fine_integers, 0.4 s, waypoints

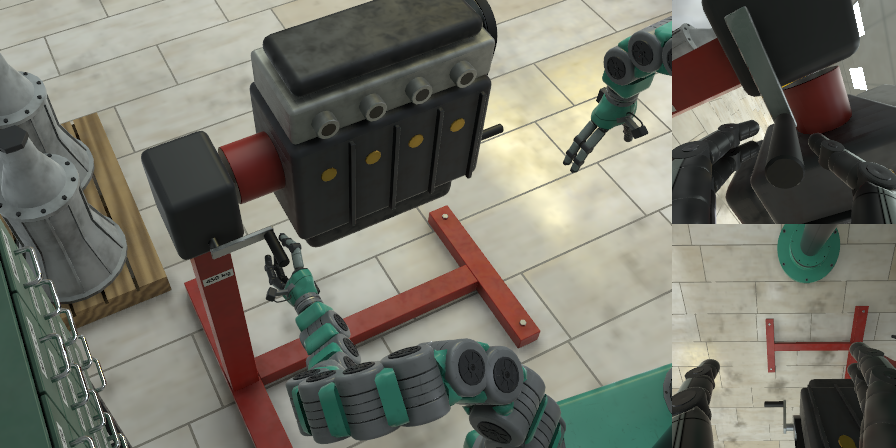R 513 -148 1154, 0 0 -100, -18 98 0, 126, tips 0 -75 146, 12 74 147, -12 74 147. L 645 519 928, 99 13 0, 6 -44 90, 49, tips 0 33 146, 12 -33 146, -12 -33 146. Camera -339 680 2337, 57 -17 -80, -32 -95 -2
51259,-14763,115376,2820,-31289,1,12610,0,-7488,14559,1151,7362,14674,-1152,7362,14674,64495,51861,92808,14997,10812,16263,4885,0,3337,14560,1151,-3257,14638,-1152,-3258,14638

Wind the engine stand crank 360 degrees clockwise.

51252,-14762,115377,2821,-31286,-1,12610,0,-7487,14559,1151,7360,14675,-1151,7360,14675,64504,51925,92834,14994,10801,16267,2991,0,2130,14560,1151,-2157,14638,-1151,-2158,14638
